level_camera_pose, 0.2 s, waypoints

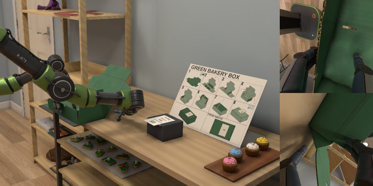R -138 540 1634, -73 13 67, -51 -75 -41, 101, tips 0 -59 145, 12 58 147, -12 59 146. L -377 579 1659, -12 96 -25, 67 26 70, 76, tips 0 80 143, 12 -13 146, -12 -12 147. Base. Camera 614, 0 28 96, 100 -1 0
R465635658427513567449425459101t500500500i500500500m500500500 L406645665488596475567526570076t500500500i500500500m500500500 B500500500

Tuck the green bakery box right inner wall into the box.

R464635660426512567450423459100m500498500 L405648664484594470566533568061t500483507m500506498
